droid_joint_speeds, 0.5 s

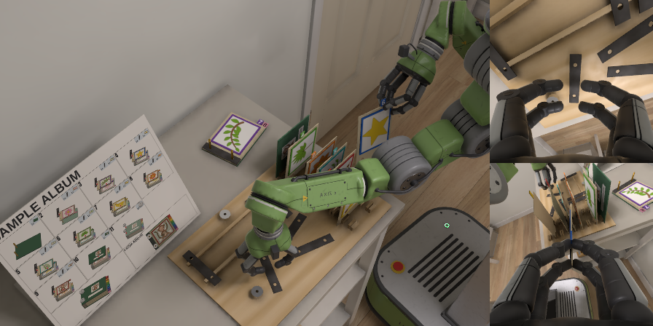R joints -40 12 -12 136 82 -121 115, 298 198 172, -8 77 -63, 96 -11 -25, 0, tips 19 -4 145, 18 6 146, -18 7 146, -18 -4 145. L joints 74 4 58 45 50 -135 46, 210 662 55, -1 1 -100, -34 -94 0, 23, tips 18 20 131, 18 -19 131, -18 -19 131, -18 19 131. Torso joints 685. Base. Camera -231 1064 1236, 47 -37 -80, -63 -78 -1

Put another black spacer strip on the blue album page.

[0.41, 0.16, -0.11, -0.44, 0.04, 0.57, -0.19, 1.00, 0.000, 0.000, 0.000, 0.000, 0.000, 0.000, 0.000, 0.000, 0.000, 0.000, 0.000, 0.000, -0.03, -0.02, -0.06, 0.09, 0.02, -0.02, 0.04, 0.82, 0.000, 0.000, 0.000, 0.000, 0.000, 0.000, 0.000, 0.000, 0.000, 0.000, 0.000, 0.000, 0.000, 0.000, 0.000, 0.000]
